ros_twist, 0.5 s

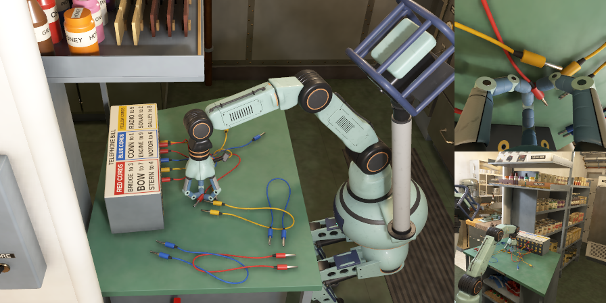R 546 198 0, -2 17 -99, -2 98 17, 6, tips 0 -7 130, 13 10 131, -9 0 130. Base. Camera 521 1277 1112, -4 -76 -65, -100 3 2

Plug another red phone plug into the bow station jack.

twist: {linear: {x: -0.004, y: -0.018, z: 0.076}, angular: {x: -0.02, y: -0.04, z: -0.18}}
gripper: {position: 0.000}
thumb: {thumb_x: 0.000, thumb_y: 0.000, thumb_z: 0.000}
index: {index_x: 0.000, index_y: 0.000, index_z: 0.000}
middle: {middle_x: 0.000, middle_y: 0.000, middle_z: 0.000}
cmd_vel: {linear: {x: 0.000, y: 0.000}, angular: {z: 0.000}}
